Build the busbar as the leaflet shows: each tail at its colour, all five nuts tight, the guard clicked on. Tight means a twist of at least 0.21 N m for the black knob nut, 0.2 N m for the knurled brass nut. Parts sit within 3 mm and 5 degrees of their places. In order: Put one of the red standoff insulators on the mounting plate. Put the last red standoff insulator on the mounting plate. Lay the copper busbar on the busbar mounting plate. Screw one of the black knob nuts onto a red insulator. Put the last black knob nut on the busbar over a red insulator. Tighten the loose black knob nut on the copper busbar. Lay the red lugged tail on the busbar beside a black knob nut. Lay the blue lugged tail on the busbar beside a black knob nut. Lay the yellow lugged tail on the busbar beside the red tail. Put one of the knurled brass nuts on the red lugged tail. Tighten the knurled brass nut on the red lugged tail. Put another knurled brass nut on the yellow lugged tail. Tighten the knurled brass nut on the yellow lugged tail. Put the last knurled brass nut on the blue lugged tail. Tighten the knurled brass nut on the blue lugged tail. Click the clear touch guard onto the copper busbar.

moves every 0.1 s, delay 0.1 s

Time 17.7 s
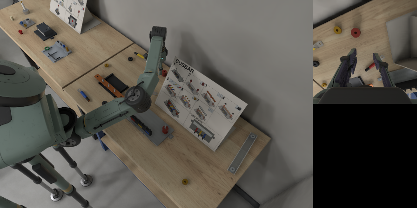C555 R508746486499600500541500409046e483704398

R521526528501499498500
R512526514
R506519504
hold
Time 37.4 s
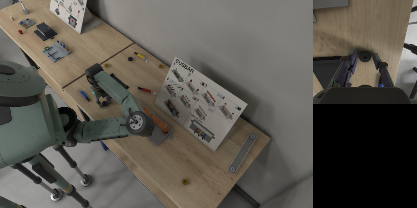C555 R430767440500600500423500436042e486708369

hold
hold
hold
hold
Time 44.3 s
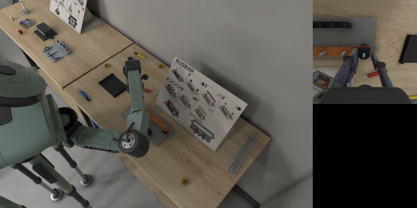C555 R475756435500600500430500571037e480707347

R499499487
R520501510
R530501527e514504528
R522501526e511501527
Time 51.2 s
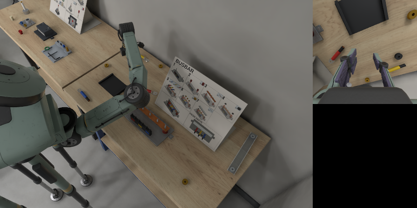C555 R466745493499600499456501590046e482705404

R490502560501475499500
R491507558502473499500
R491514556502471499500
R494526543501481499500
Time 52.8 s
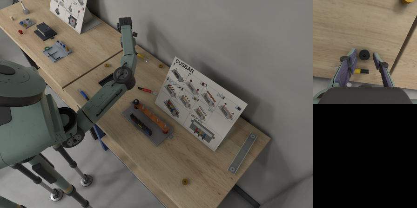C555 R461765529500600500418500558046e464718440

R501507500
hold
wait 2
R500499500500500500473
hold
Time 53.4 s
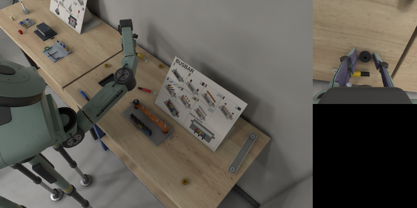C555 R461768529500600500418500558046e465719440

hold
hold
hold
hold
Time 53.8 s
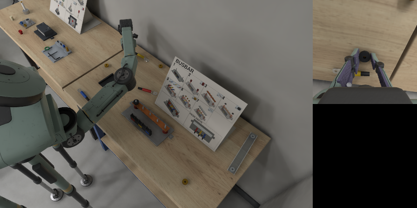C555 R461767529500600500418500558030e465719440

hold
hold
R500491500
R500475500
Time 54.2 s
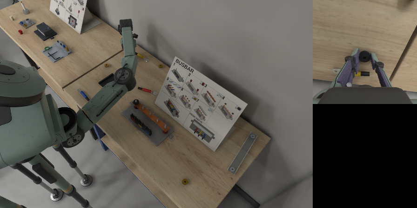C555 R461767529500600500418500558030e465719440

R502460494
R506452483500499500500
R513458468500497500500
R519473454500493500500
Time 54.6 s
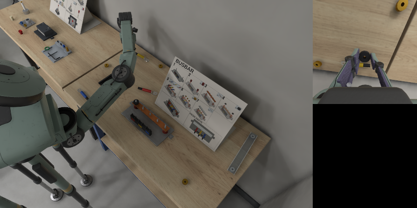C555 R463752526500600500418500557030e464712438

R523487445499490501500
R524495442499490501500
R523500441499491501500e530505445
R523501440499491501500
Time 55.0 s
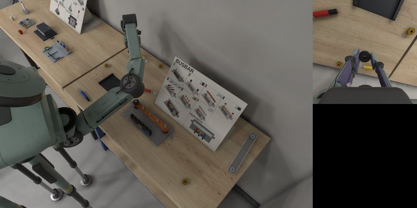C555 R471744504501600501412500547030e477707417

R524501440498491501500
R524500440498491501500
R523501442499491501500e507494442
R524501441499491501500e503494440
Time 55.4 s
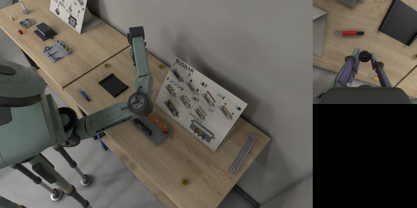C555 R481744478500600501406500535030e486710392

R524500442499491500500
R524501441499491500500e497502443
R524501440499491501500e490496442
R523500441500491501500
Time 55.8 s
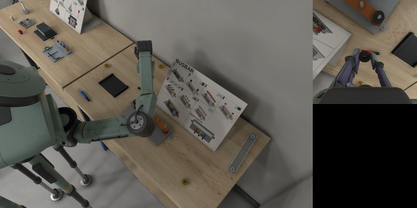C555 R491745453501600500402501521030e486709366

R523500442500492500500e487504450
R524501441499492500500e481497451
R524500442499491500500e480499456
R523500442499491500500e478500459
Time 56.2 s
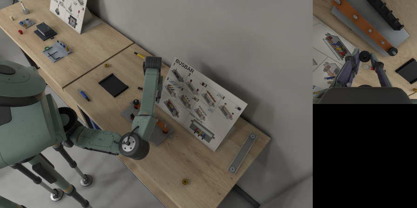C555 R501745427500600501400500509030e479708343

R523501443499491500500e476498462
R521502447499491500500e479501468
R517505458499493500500e486507477
R511509474e490504485
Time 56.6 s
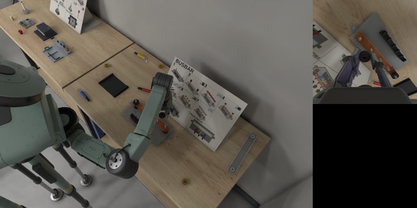C555 R511745403500600500400500495030e470709326

R506508487e492498492
R502504495500500500500e496497497
hold
hold
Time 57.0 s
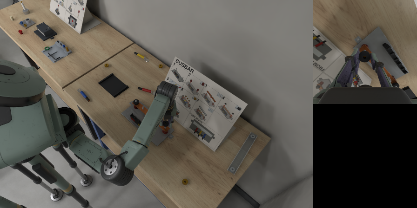C555 R514748395500600500400500492030e466710322

hold
R500503501
R500507500
R500512500
R500515500
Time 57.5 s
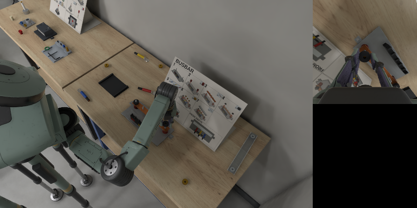C555 R514749395500600500400500492030e466710321

R500515500
R500513500500504500500
R500508500500524500500
R500503500500546500500
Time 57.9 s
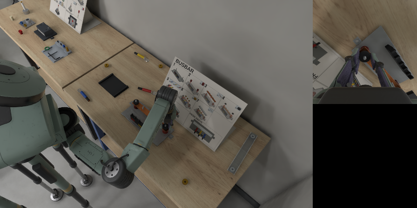C555 R514755395500600500400500494030e467713320

R500503500500556500500
R500503500500555500500
R500503500500534500500
R500503500500513500500
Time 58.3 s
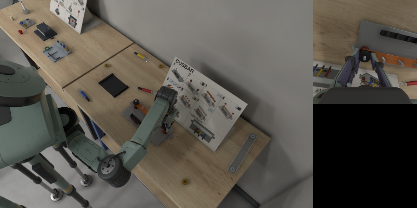C555 R514755395500600500422500562030e464706321

hold
hold
R500503500500500500510
R500503500500500500506
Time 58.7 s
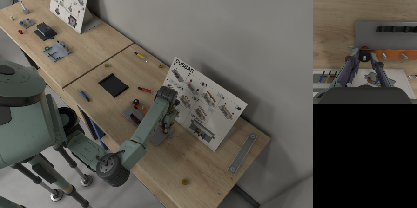C555 R514755395500600500430500571030e463705321

hold
hold
hold
R498499502
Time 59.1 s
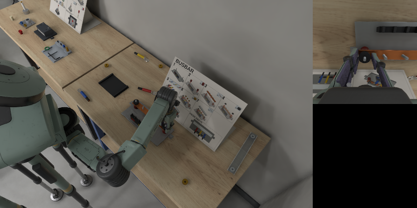C555 R514756395500600500430500571036e463706321

R495498502
R489498495
R485499487
R491499486
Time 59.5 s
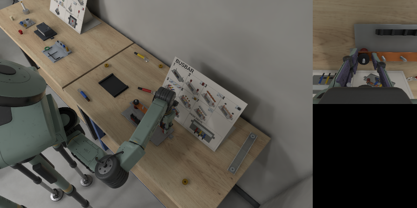C555 R510756393501600500430500571036e460705318

R504499492
R521500510
R530501527
R521500526499501499500
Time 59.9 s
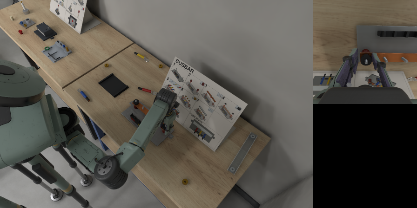C555 R515756395499600501429499570037e462706319

R500500512
R479499490
R469499473
R479499474
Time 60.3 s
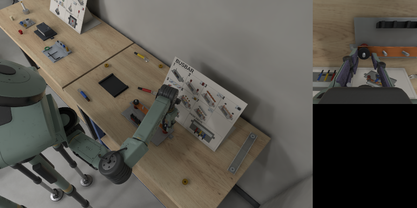C555 R513756396501600500430501571036e465705323

R500499487
R521501510
R530501528
R520501525
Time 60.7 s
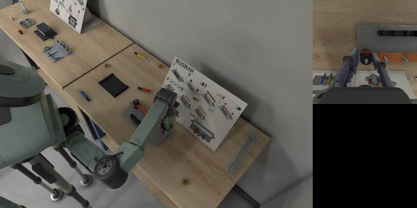C555 R515756395500600500429500571037e462705319

R501501512
R479500490
R469499473
R480499475
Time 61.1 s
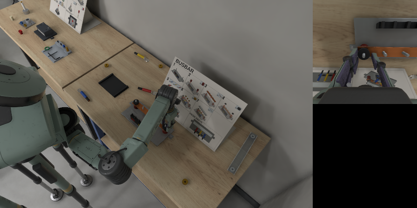C555 R513756395501600500430501571037e465705323

R500499488
R521500510
R530501527
R521500526
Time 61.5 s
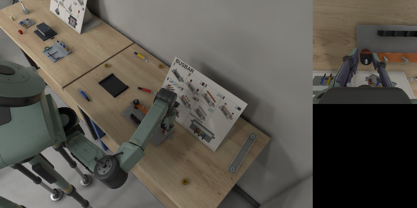C555 R515756395500600500429499571037e462705319

R502500513
R479500490
R469500472
R479499474
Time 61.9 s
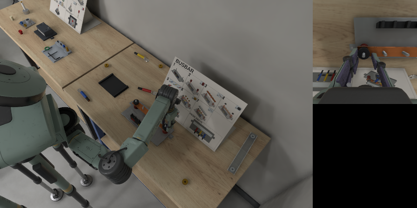C555 R513756396501600500430501571037e465705323

R499499487
R521500510
R530501527
R521501526
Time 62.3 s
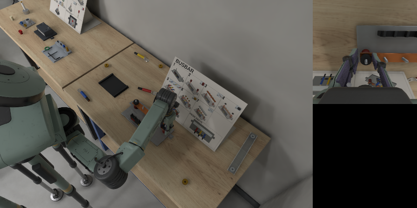C555 R515756395500600500429500571037e462705319

R501501513
R484499496
R479499482
R487499482
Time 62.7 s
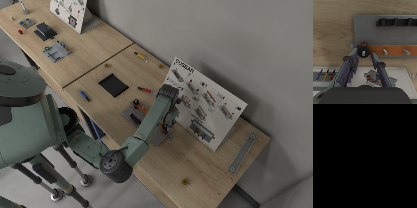C555 R515757397501600500430501571037e466705324

R502499489
R516500504
R521501517
R514501518
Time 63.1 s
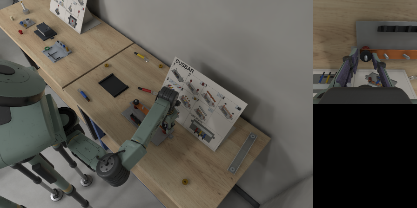C555 R516756396500600500429500571037e464705321

R498500511
R484499495
R479499482
R485500480
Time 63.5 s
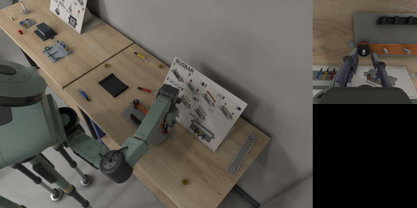C555 R516757398501600500429501571037e466705324

R499499487
R515501504
R522501517
R514500518
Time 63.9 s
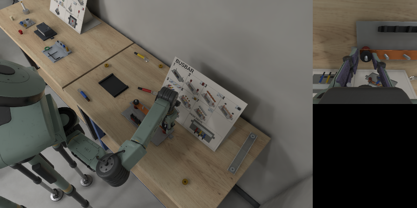C555 R517756397500600500429500571037e465705323

R500500512
R487500499
R484500488
R488500487
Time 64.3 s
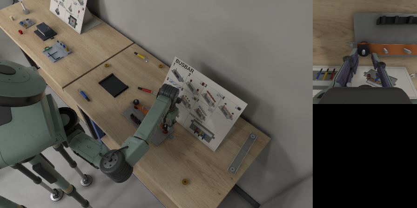C555 R516757398501600500430501571037e466705324

R496500492
hold
R501500499
hold
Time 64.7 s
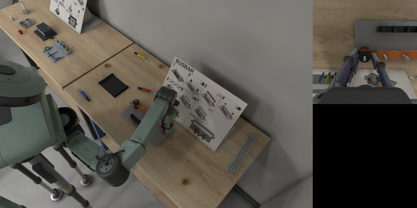C555 R514757395500600500430500571036e463705321

hold
R500500500500500500483
hold
hold
R500500500
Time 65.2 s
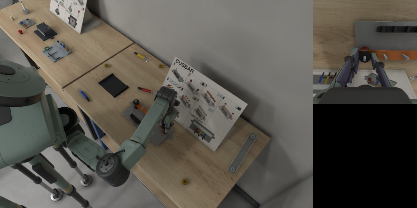C555 R514757395500600500430500571031e463705321

hold
hold
R500500500500503500500
R500500500500518500500
